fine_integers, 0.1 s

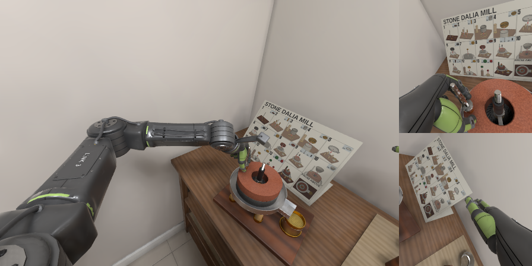R 514 -280 326, -1 0 -100, 100 9 -1, 30, tips 56 104 74, 27 144 96, 4 154 102, -18 145 97, -40 123 85. L 550 89 179, 2 -31 -95, -99 -10 1, 30, tips 15 -24 124, 24 -69 126, 6 -69 125, -10 -40 65, -22 -39 59. Base. Head 28 36. Camera 101 41 622, 72 38 -58, 47 -89 0
51379,-27954,32635,-21179,-23139,108,2978,5577,10384,7399,2693,14362,9646,413,15363,10211,-1759,14508,9748,-4009,12260,8506,54967,8882,17932,21590,-19428,3340,2976,1539,-2425,12406,2402,-6932,12557,638,-6870,12512,-995,-4048,6513,-2165,-3931,5901,0,0,0,4840,6209

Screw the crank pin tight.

51381,-27961,32638,-21178,-23136,108,2957,5557,10376,7473,2722,14330,9662,438,15326,10149,-1752,14507,9751,-4015,12261,8503,55093,8720,17975,25597,-14740,3998,3019,1543,-2381,12415,2329,-6974,12557,643,-6859,12535,-996,-4051,6584,-2137,-3935,5885,-7,-18,-2,4837,6209
